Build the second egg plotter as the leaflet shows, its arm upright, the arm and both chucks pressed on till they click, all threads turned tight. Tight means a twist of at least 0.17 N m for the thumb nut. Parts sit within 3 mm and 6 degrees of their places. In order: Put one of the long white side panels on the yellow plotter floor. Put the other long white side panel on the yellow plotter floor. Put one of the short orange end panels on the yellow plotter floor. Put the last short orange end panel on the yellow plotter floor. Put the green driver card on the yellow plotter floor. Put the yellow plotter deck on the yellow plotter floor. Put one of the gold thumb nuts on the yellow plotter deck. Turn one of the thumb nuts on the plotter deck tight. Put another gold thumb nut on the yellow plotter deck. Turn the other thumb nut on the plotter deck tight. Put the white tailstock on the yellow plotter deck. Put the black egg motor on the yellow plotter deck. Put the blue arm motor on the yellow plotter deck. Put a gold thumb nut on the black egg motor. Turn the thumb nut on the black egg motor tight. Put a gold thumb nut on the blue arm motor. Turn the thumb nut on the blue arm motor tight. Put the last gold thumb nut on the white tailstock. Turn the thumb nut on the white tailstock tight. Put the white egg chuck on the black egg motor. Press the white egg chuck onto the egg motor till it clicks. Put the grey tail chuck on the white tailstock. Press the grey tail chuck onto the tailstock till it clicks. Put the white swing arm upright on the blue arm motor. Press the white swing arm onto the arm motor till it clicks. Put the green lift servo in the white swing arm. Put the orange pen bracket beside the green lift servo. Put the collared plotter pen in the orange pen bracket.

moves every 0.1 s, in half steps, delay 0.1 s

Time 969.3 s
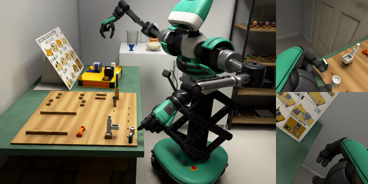C523 R453586688500600500400500496026t515526624i524568625m507567625r490540566l478539559e524581745 L508621460432570522532500595016t515475624i516431625m506457574r490460566l478461560e625588512

L473530512
L473536512502498499500
L477526508
L483516507
L490510503
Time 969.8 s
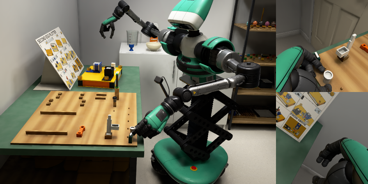C523 R453586688500600500400500496026t515526624i524568625m507567625r490540566l478539559e524581745 L502629463432570522531500595016t515475624i516431625m506457574r490460566l478461560e620588511

L495504503
hold
Li499500500
Lt499498500i499502500
Lt499496500i499504500
Li500505500
L500504500t499496500i500506500
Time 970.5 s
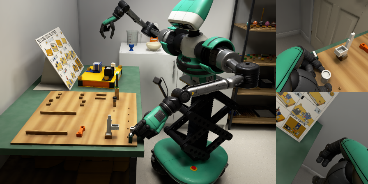C523 R453586688500600500400500496026t515526624i524568625m507567625r490540566l478539559e524581745 L501629463432570522531500595014t515473624i515432626m506457574r490460566l478461560e618588511

Lt499496500i500506500
Li500506500
Lt499496500i500507500
Lt500496500i501507500
Lt499500500i500503499
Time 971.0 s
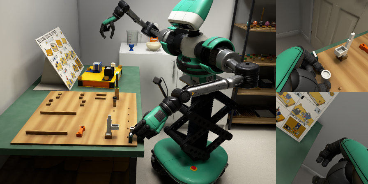C523 R453586688500600500400500496026t515526624i524568625m507567625r490540566l478539559e524581745 L501629463432570522531500595006t515469625i515439626m506457574r490460566l478461560e618588511

Lt500492497i501510496m500500499r500500499l501500499
Lt501484494i503517493m500500497r500500497l501500497
Lt501478492i504522491
Lt501478492m500500497r500500497
L500498500m500500497r500500497l501500497
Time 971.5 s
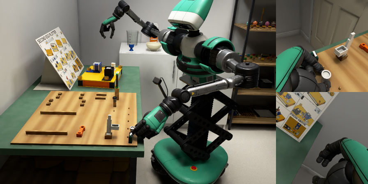C523 R453586688500600500400500496026t515526624i524568625m507567625r490540566l478539559e524581745 L501629463432570522531500595003t516467624i516442625m506457572r490460564l479461557e618588511

L500492500t501480493m500500497
L500480500m500500497r500500497
L502466499t501486496i502514495m500500497r500500497l500500498
L502464499t501491497i501509497m500500497l500500498
L500472500m500500497r500499497l500499498
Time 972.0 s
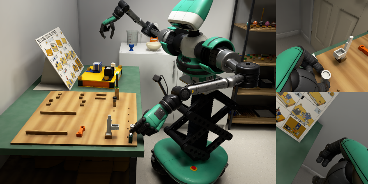C523 R453586688500600500400500496026t515526624i524568625m507567625r490540566l478539559e524581745 L501626463432570522531500595003t515467624i516442625m506456568r490460560l479461554e619587511

L498484501t502491498m500500497
Lm500500497l500499499
L500498500
Lt501490497m500499498r499499499l500499499
hold
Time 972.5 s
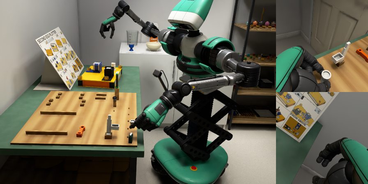C523 R453586688500600500400500496026t515526624i524568625m507567625r490540566l478539559e524581745 L501622463432570522531500595004t515468624i516442626m506456564r491459557l479460552e619587511

L500492500
L500478500r500498499l500499499
L500450504497502499500
L500420509494504494500
L496400522490508489500
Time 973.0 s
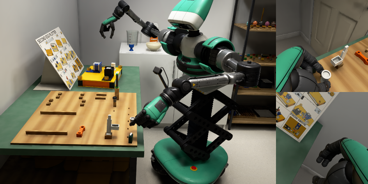C523 R453586688500600500400500496026t515526624i524568625m507567625r490540566l478539559e524581745 L501618463432570522531500595004t515468624i516441626m506455563r490457556l478458551e619586511

L488400542483512484500t502489497i502510497
L482416564477516478500e484472499
L476432583473516476500t502487496i502512496e478472501
L473446598473516478500t501485495i502515494e479472500
L472460610472516481500t502484494i503517493
